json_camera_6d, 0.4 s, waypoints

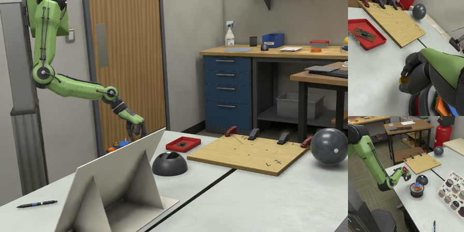R -162 98 2038, 4 96 27, 96 4 -29, 18, tips 14 28 125, 23 62 126, 6 61 125, -10 43 56. Base. Camera 1446, -5 -97 -25
{"arm": {"position": [-0.162, 0.098, 2.038], "rotation": [0.290, -0.271, 0.918, 0.956, 0.038, -0.291], "gripper": 0.018, "thumb": [0.014, 0.028, 0.125], "index": [0.023, 0.062, 0.126], "middle": [0.006, 0.061, 0.125], "ring": [-0.010, 0.043, 0.056]}, "base": [0.000, 0.000, 0.000]}

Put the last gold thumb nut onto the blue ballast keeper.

{"arm": {"position": [-0.169, 0.062, 1.959], "rotation": [0.513, -0.244, 0.823, 0.856, 0.081, -0.510], "gripper": 0.003, "thumb": [0.016, 0.040, 0.121], "index": [0.022, 0.056, 0.124], "middle": [0.006, 0.057, 0.123], "ring": [-0.010, 0.043, 0.056]}, "base": [0.000, 0.000, 0.000]}
